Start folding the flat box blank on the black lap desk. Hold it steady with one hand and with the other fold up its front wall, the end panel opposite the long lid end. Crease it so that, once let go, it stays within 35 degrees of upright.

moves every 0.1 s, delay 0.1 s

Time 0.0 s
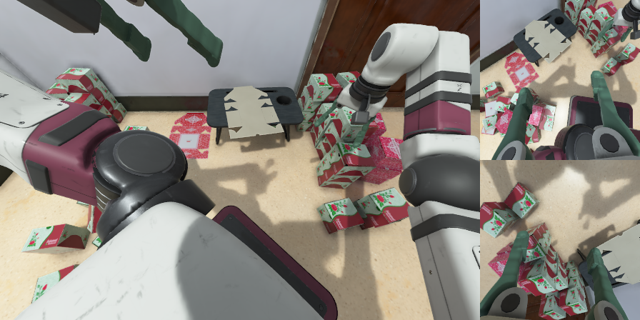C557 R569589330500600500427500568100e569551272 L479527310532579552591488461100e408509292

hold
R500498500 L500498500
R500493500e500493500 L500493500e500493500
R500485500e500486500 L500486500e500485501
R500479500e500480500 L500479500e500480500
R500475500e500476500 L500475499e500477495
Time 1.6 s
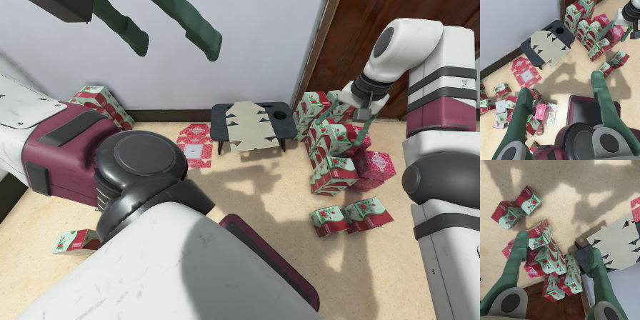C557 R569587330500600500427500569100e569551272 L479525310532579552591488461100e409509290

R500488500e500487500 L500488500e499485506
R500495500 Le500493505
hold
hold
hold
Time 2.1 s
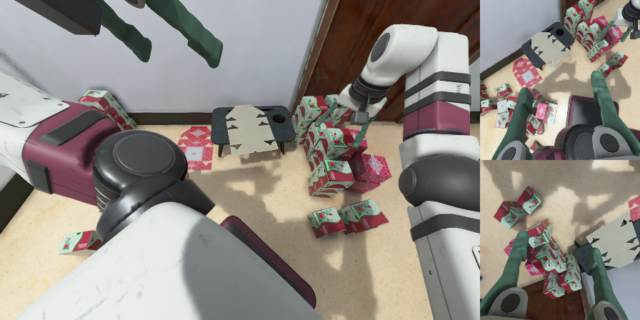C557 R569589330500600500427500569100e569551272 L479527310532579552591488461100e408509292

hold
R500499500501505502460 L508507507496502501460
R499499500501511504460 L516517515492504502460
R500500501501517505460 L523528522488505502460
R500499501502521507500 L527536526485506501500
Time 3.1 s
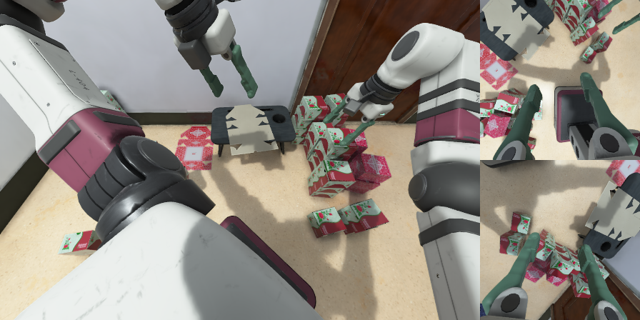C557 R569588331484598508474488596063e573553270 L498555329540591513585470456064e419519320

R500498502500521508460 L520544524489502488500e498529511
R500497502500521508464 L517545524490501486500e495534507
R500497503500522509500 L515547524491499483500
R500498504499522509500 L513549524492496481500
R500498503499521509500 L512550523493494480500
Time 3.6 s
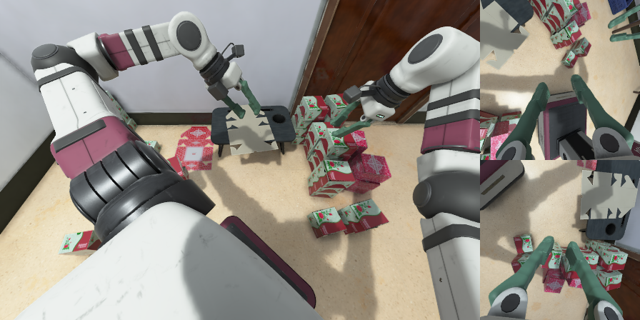C557 R569586332475595516512486598023e576556268 L507578341559581494574444463040e417542328

R500497503499521509500 L509551521495492479500
R501497504499522509500 L507551520496489479500
R501497504498522510500 L506552519497486479500
R501497504498521510500 L506552518498484480500
R501497504498521510500 L507553517499481481500
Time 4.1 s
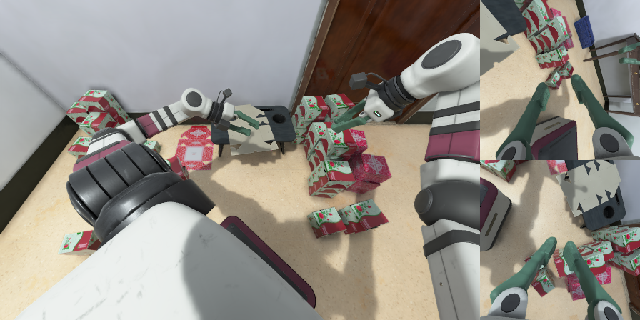C557 R569585335466590527556496583014e579560266 L512609353588548502547414483040e417583317

R501497504498521510500 L509552517499478482500
R501497504498521511500 L509553515498476486500
R501496504498521511500 L508554512496476489500
R502496504498521511500 L510554511495474492500
R502496504498521511500 L512554511493473494500
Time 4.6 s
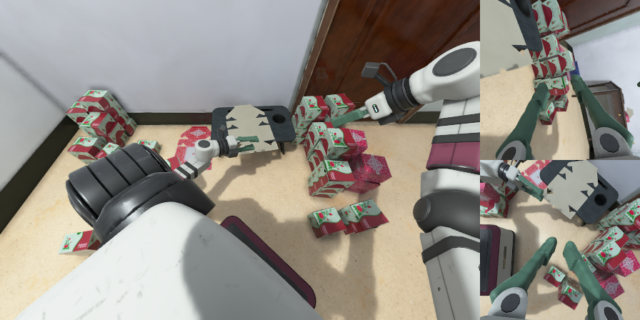C557 R570583337462584538583513554014e581564264 L517638361590523538524403503040e433614292

R502497504498520511500 L510555508494480499500
R502497505498520511500 L505557507496489503500
R502497504498517510500 L501547507
R501498503498512508500 L499534506
R500498502499507504500 L499517503
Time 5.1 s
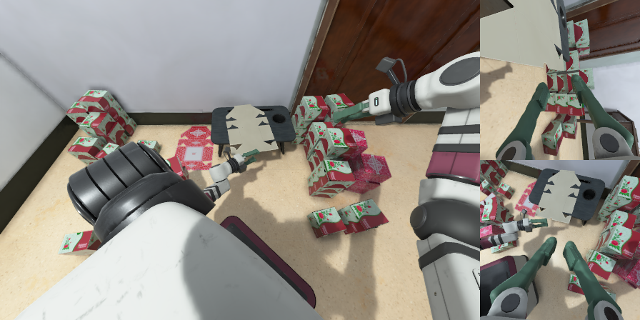C557 R571581339462578549592532521014e582568262 L520666365578525557520403515040e455622284

L499505501500499500500
hold
hold
L501505508
L501510516
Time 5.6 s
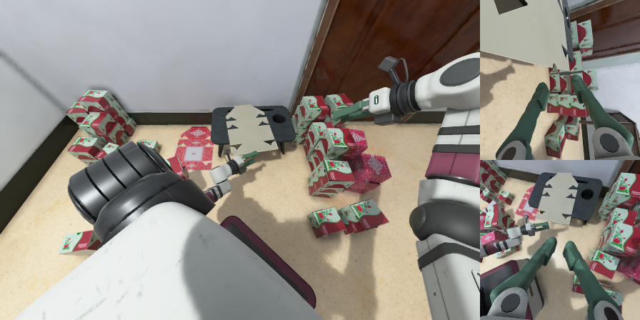C557 R571581340462578550592534517014e582569262 L519669365578525558520403515040e458622287

L500507521
L498502522500500501460
L497499518
L498498512
L499498506500500500500
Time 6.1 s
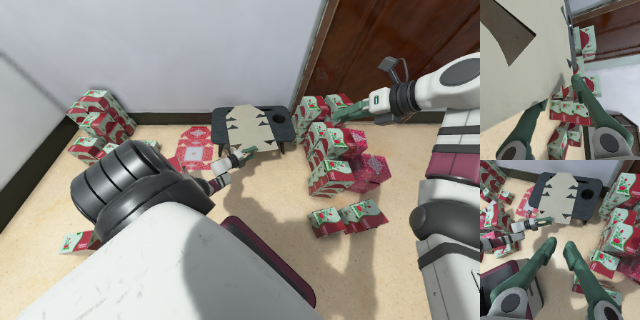C557 R571581340462578550592534517014e582569262 L519671376578525558520403515040e465619299

L500498502
hold
hold
hold
hold
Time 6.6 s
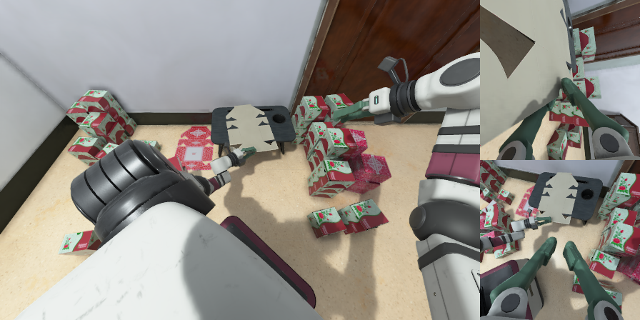C557 R571581340462578550592534517014e582569262 L519671377578525558520403515003e465618300

hold
hold
L510500494500502500500
L521500488500504500500
L531500483499506500500
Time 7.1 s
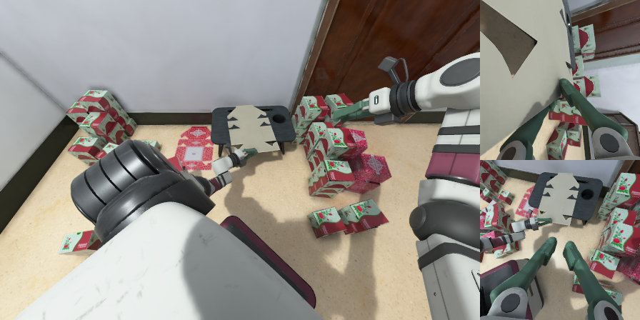C557 R571581340462578550592534517014e582569262 L522671375579525556520403514000e466618300

L538500479499508500500
L541500477500509500500
L540500477500509501500
L533500481500508501500
L525500486500506500534
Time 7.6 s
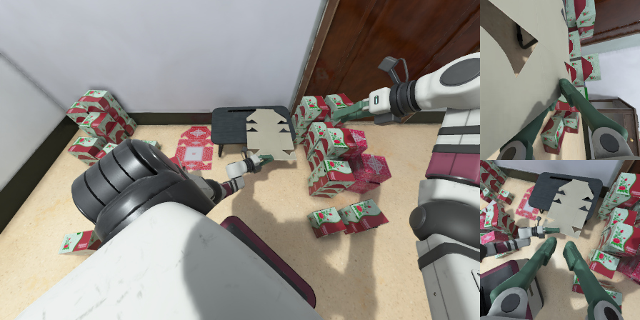C557 R571581340462578550592534517014e582569262 L542670363586525544522403511000e475618297

L513500492
hold
L500500500
hold
hold
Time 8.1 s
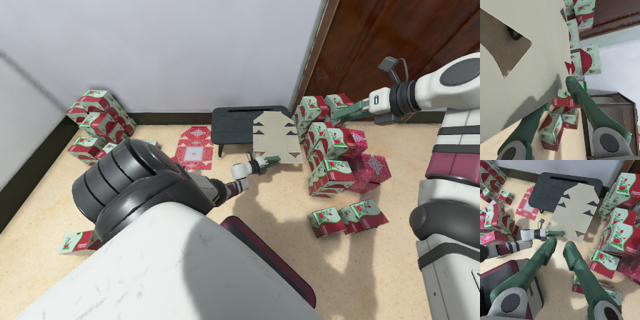C557 R571581340462578550592534517014e582569262 L547670361588525541523403510026e478618297

hold
hold
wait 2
L497501492
L495502482
L494500477
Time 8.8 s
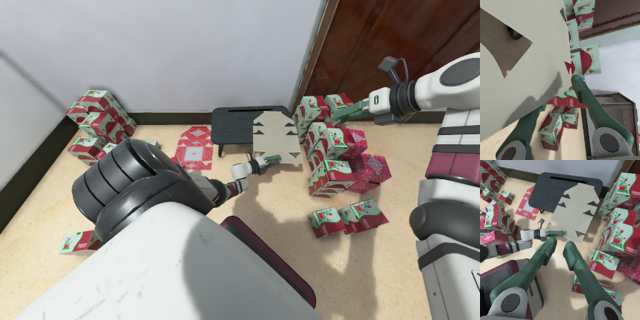C557 R571581340462578550592534517014e582569262 L546671359588525541523403511040e477618296

L493494478500500500474
L495477486501500499500
L498462498502501498500
L502464512499505501500
L504473523496509504500
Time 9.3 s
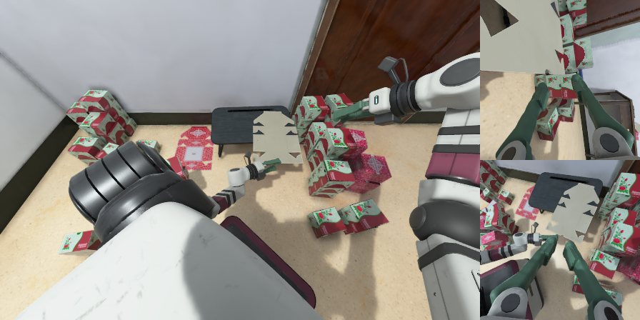C557 R571581340462578550592534517014e582569262 L544662351588524541522403509040e467622283

L505475532495510507500
L504472536495509509500
L504470537494508512500
L503469536492507515500
L503466535492503518500
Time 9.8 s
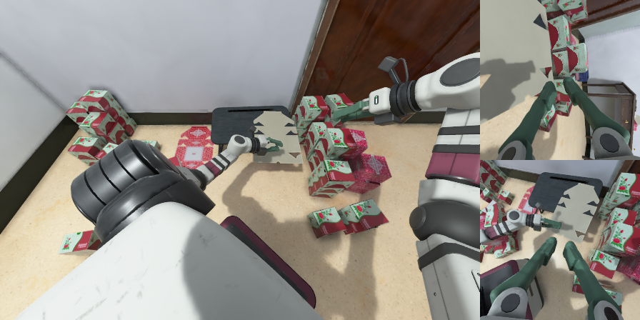C557 R571581340462578550592534517014e582569262 L546647368588540524538408513014e462614308

L502465533492500520500
L500464531493496521500
L498463530493493523500
L498461527494489524500
L497459523496486524500
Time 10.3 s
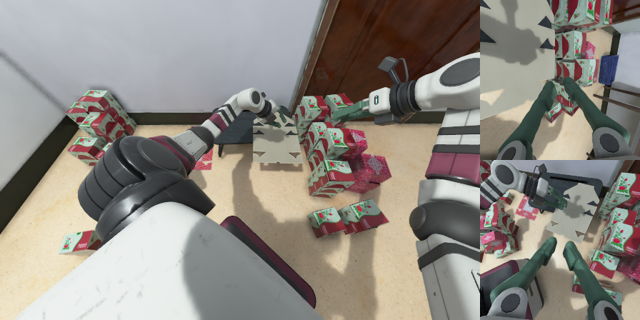C557 R571581340462578550592534517014e582569262 L547627386566573518568432526014e470593332

L494458520498484523500
L493460518499483521500
L494467512500485518500
L496475506500489513500
L498487502500494507500
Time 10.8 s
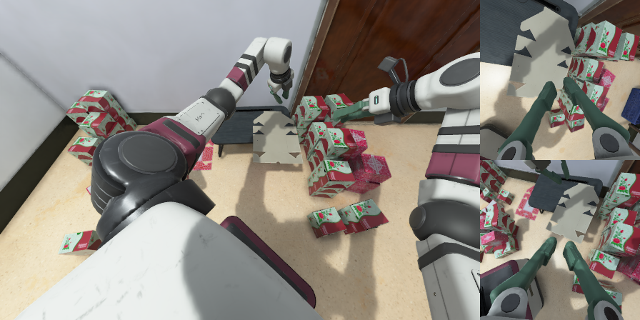C557 R571581340462578550592534517014e582569262 L544606396526592528579463550014e487570341

L499496500
hold
hold
R501501500 L501502500
R501505500e500505499 L501505500e500505500
